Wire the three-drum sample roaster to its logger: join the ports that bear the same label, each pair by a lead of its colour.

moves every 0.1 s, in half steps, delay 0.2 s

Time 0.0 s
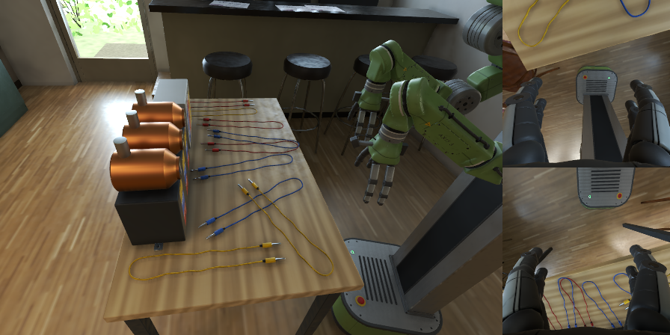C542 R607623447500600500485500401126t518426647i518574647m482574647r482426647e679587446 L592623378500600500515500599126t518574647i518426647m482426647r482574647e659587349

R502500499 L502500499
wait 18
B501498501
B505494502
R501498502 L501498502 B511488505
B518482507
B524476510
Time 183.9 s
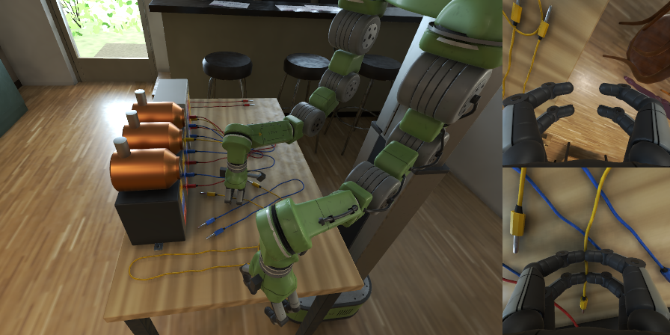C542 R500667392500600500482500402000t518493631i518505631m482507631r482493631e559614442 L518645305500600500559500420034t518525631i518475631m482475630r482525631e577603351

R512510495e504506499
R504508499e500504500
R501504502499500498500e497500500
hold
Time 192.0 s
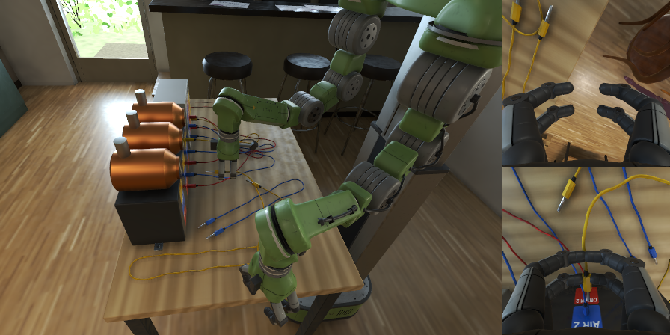C542 R488645404496600499509500400000t519494629i518504630m482511629r482489629e555605445 L518645305500600500559500420034t518524631i518475631m482475630r482525631e577603351

R457482500501498502500
R467498499
R482502500
R493500501
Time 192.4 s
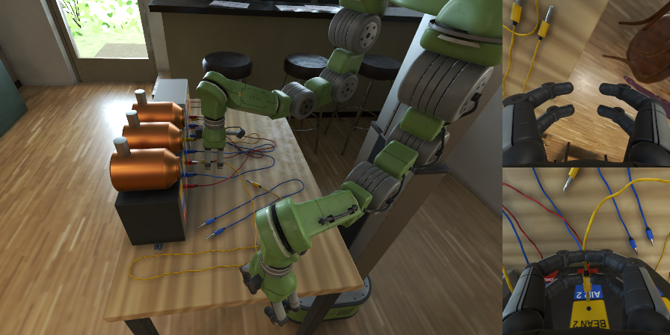C542 R478638404496600500511500401000t519493630i518504630m482511629r482489629e545596441 L518645305500600500560500420034t518525631i518475631m482475630r482525631e577603351

hold
hold
hold
hold
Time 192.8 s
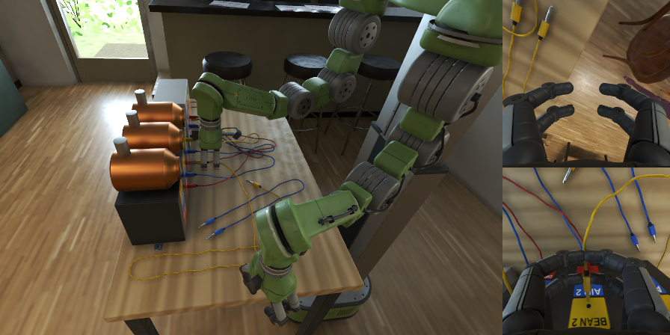C542 R477638404496600500511500401000t519493630i518504630m482511629r482489629e544596441 L518645305500600500559500420034t518525631i518475631m482475630r482525631e577603351

R498498501
R496498501499500498500
R493498501
R491498502
R490498501500498500500
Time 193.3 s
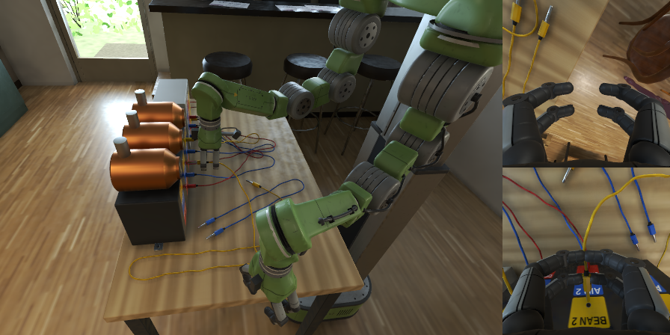C542 R476638404496600499511500401000t519493630i518504630m482511629r482489629e543596441 L518645305500600500559500420034t518525631i518475631m482475630r482525631e577603351

R490498501
R490498501
R490498501
R493498501
